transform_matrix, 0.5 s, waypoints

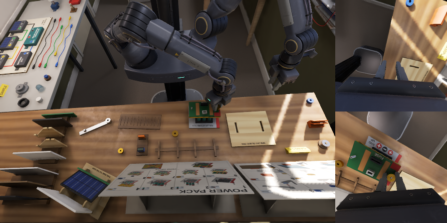R 372 214 945, -1 0 -100, -54 84 1, 22. L 303 450 981, 0 0 -100, 99 17 0, 27. Base. Camera 787 77 1659, -49 -10 -87, 0 99 -11
right matrix: -0.840 -0.543 -0.008 0.372 -0.543 0.840 0.002 0.214 0.005 0.006 -1.000 0.945; gripper: 0.022
left matrix: -0.167 0.986 0.004 0.303 0.986 0.167 -0.002 0.450 -0.003 0.003 -1.000 0.981; gripper: 0.027
base: 0.000 0.000 0.000

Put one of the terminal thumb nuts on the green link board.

right matrix: -0.856 0.517 -0.012 0.372 0.517 0.856 0.005 0.214 0.013 -0.002 -1.000 0.944; gripper: 0.000
left matrix: -0.167 0.986 0.004 0.303 0.986 0.167 -0.001 0.451 -0.002 0.003 -1.000 0.981
